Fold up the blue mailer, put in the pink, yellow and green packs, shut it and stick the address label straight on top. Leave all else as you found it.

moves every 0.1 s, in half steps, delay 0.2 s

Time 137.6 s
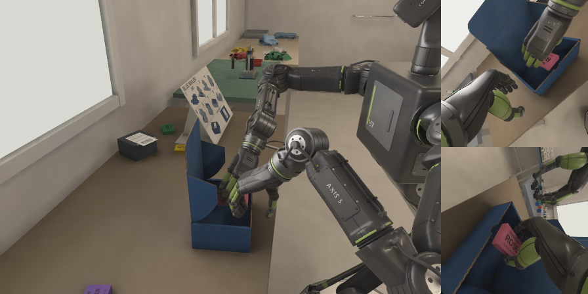C526 R504634441451587506489501401050t515514624i521579626m504579625r487573622l473575609e549572532 L519615402503600499591497459044t515483624i521424626m504424625r488422622l473421609e578599335

R496560503
R498538502
R500524502e503514495
R502522502e501506494
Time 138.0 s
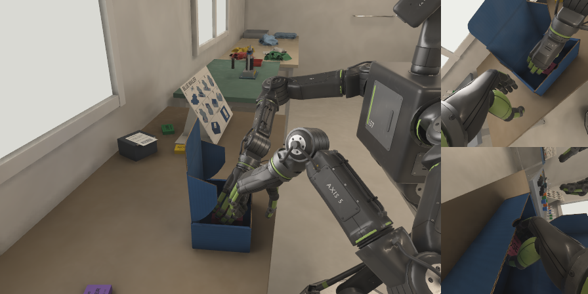C526 R502647441450587506489500401050t515514624i521579626m504579625r487573622l473575609e550581530 L519615402503600499591497459044t515483624i521424626m504424625r488422622l473421609e578599335

R502512502e502506498
hold
R503500504500500500500i499491499m501496500
hold
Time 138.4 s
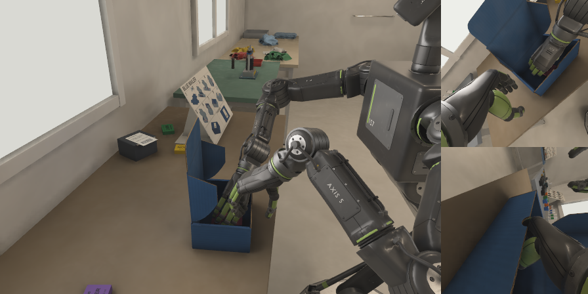C526 R502650441450587505489500401050t515514624i521578625m504579625r487573622l473575609e550582529 L520615402503600499591497459044t515483624i521424626m504424625r488422622l473421609e579599335

R502500502t501512499i499493499
Rt501504500i500497500m500498500
Rt500499500i501501500m499501500r500501500l500501500
Rt500497500i501503500m499503500r500503500l500503500
Rt500496500i500505500m500505500r500506500l500506500
Rt500486500i500516500m500514500r500519500l500517499
Rt501480500i500527498m500522500r500526502l500524494
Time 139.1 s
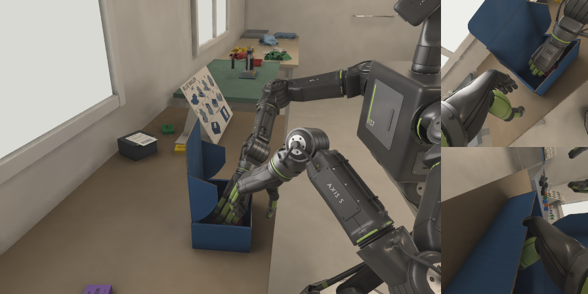C526 R502650441450586505489500401055t515511624i521580625m503581626r487575622l473577609e550582529 L519615402503600499591497459044t515483624i521424626m504424625r488422622l473421609e578599335

Rt500483499i501527496m500520499r500524500l500517494
Rt500490498i501514497r500515498l500511495
Ri500501500l499506497
Ri500496501l499506497
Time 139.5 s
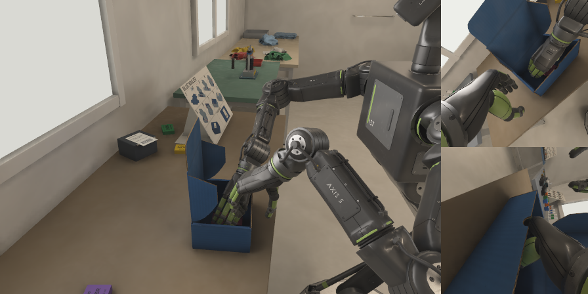C526 R502650441450587506489500401096t515491624i521609623m503604626r487603623l473598606e551582529 L519615402503600499591497459044t515483624i521424626m504424625r488422622l473421609e578599335

Ri500496501
hold
hold
hold
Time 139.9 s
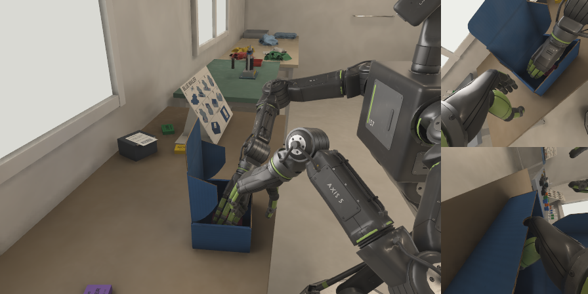C526 R502650441450587506489500401096t515488623i521606624m504606625r487607621l472605602e551582529 L519615402503600499591497459044t515483624i521424626m504424625r488422622l473421609e578599335

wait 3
R502496502
R502482502
R502464502
R506438501
R509418502
R513408504
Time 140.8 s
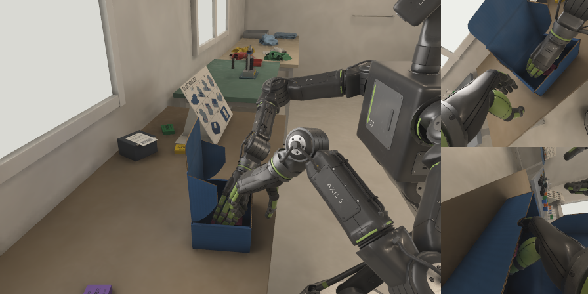C526 R502643441450587505489500401096t515488623i521606624m504606625r487607621l472605602e550578531 L519615402503600499591497459044t515483624i521424626m504424625r488422622l473421609e578599335

R519410505e499440514
R540424509e503450518
R564444514
R583466521
